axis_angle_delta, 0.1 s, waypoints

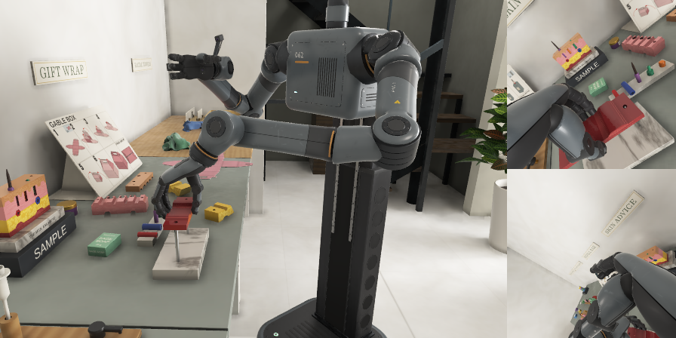R 461 -113 454, 35 93 9, 94 -35 -6, 96, tips 17 -13 122, 29 106 123, 6 107 125, -18 107 121. L 598 47 127, -1 -1 -100, -81 59 0, 45, tips 16 -14 124, 26 -75 125, 6 -76 125, -15 -76 121. Base. Camera 924 773 471, -57 -77 -30, -80 59 1

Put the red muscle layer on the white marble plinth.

right position: 0.0 0.0 0.0
left position: 0.0 0.0 -1.2; gripper: 3.0; thumb: 0.2 -2.3 -0.4; index: -0.1 1.2 -0.2; middle: 0.0 0.6 -0.1; ring: 0.0 0.4 -0.1
base: 0.0 0.0 0.0
